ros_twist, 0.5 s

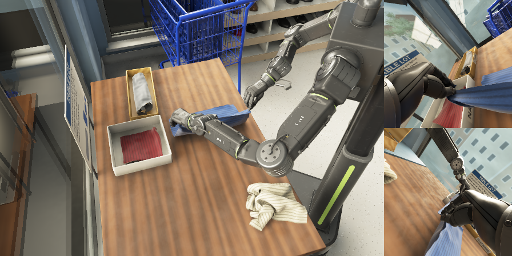R 347 107 981, 17 28 -94, 50 80 33, 0, tips 16 35 105, 19 47 107, 4 39 105, -10 38 103, -23 40 92. L 588 302 974, 41 -15 -90, -85 30 -44, 0, tips 15 -32 106, 19 -44 106, 4 -42 106, -11 -38 102, -24 -40 92. Base. Camera 124 1065 1906, 31 -60 -74, -90 -43 -3

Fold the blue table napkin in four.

right_twist: {linear: {x: -0.054, y: 0.066, z: -0.080}, angular: {x: -0.07, y: 0.04, z: -0.01}}
right_gripper: {position: 0.000}
right_thumb: {thumb_x: 0.000, thumb_y: 0.000, thumb_z: 0.000}
right_index: {index_x: 0.000, index_y: 0.000, index_z: 0.000}
right_middle: {middle_x: 0.000, middle_y: 0.000, middle_z: 0.000}
right_ring: {ring_x: 0.000, ring_y: 0.000, ring_z: 0.000}
right_little: {little_x: 0.000, little_y: 0.000, little_z: 0.000}
left_twist: {linear: {x: -0.054, y: 0.064, z: -0.076}, angular: {x: 0.03, y: 0.09, z: 0.00}}
left_gripper: {position: 0.000}
left_thumb: {thumb_x: 0.000, thumb_y: 0.000, thumb_z: 0.000}
left_index: {index_x: 0.000, index_y: 0.000, index_z: 0.000}
left_middle: {middle_x: 0.000, middle_y: 0.000, middle_z: 0.000}
left_ring: {ring_x: 0.000, ring_y: 0.000, ring_z: 0.000}
left_little: {little_x: 0.000, little_y: 0.000, little_z: 0.000}
cmd_vel: {linear: {x: 0.000, y: 0.000}, angular: {z: 0.000}}
